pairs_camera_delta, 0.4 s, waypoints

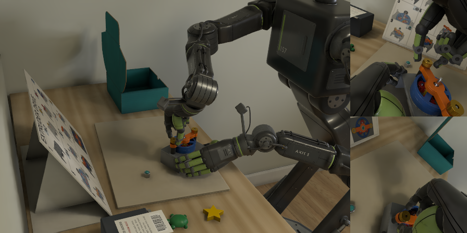R -3 62 1184, -4 88 48, -48 -44 76, 16, tips 15 25 124, 15 69 125, 7 43 70, -10 41 61, -22 40 56. L 50 114 1226, -65 17 74, 68 -32 66, 96, tips 15 15 121, 22 -111 121, 6 -110 124, -11 -103 122, -28 -104 103. Base. Camera 1529, 5 -88 -48

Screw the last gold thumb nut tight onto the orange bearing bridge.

R: position x=-2 y=-4 z=-2 rotation rx=+2.0 ry=-37.0 rz=-20.0 thumb thumb_x=+0 thumb_y=+0 thumb_z=+0 index index_x=+0 index_y=+0 index_z=+0 middle middle_x=+0 middle_y=+0 middle_z=+3 ring ring_x=+0 ring_y=+0 ring_z=+4 little little_x=+0 little_y=+0 little_z=+2 | L: position x=+0 y=+0 z=+0 rotation rx=+0.0 ry=+0.8 rz=+0.0 thumb thumb_x=-1 thumb_y=-11 thumb_z=+2 index index_x=-3 index_y=+14 index_z=+4 middle middle_x=+0 middle_y=+12 middle_z=+2 ring ring_x=+0 ring_y=+0 ring_z=+0 | base forward=+0 left=+0 turn_left=+0.0
